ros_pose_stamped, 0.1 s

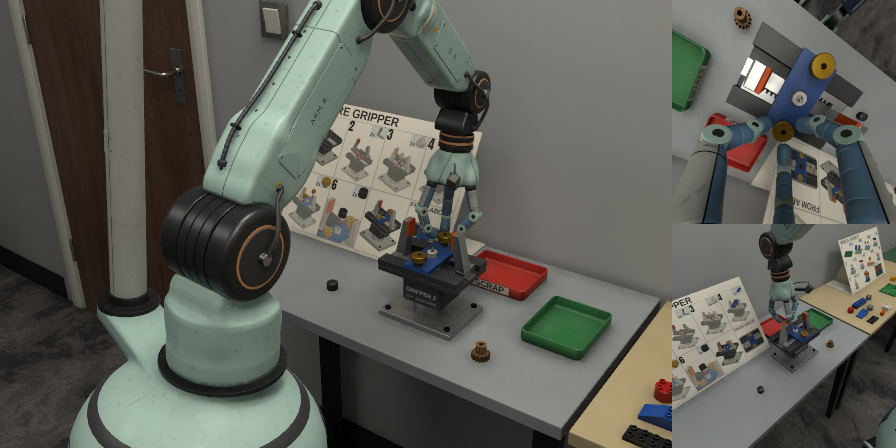R 465 152 931, -15 -5 -99, -32 95 0, 32, tips 0 -24 146, 21 12 146, -21 12 147. Base. Camera -366 -781 1562, 48 75 -44, 83 -55 -3
pose: {position: {x: 0.4647, y: 0.1516, z: 0.9311}, orientation: {x: 0.160, y: -0.984, z: 0.011, w: 0.079}}
gripper: {position: 0.0324}
thumb: {thumb_x: 0.0000, thumb_y: -0.0244, thumb_z: 0.1462}
index: {index_x: 0.0206, index_y: 0.0119, index_z: 0.1461}
middle: {middle_x: -0.0211, middle_y: 0.0122, middle_z: 0.1466}
base: {forward: 0.0000, left: 0.0000, turn_left: 0.000}

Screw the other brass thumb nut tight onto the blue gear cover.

pose: {position: {x: 0.4647, y: 0.1516, z: 0.9311}, orientation: {x: 0.400, y: -0.913, z: -0.006, w: 0.079}}
gripper: {position: 0.0325}
index: {index_x: 0.0208, index_y: 0.0121, index_z: 0.1461}
middle: {middle_x: -0.0212, middle_y: 0.0122, middle_z: 0.1466}
base: {forward: 0.0000, left: -0.0001, turn_left: 0.000}
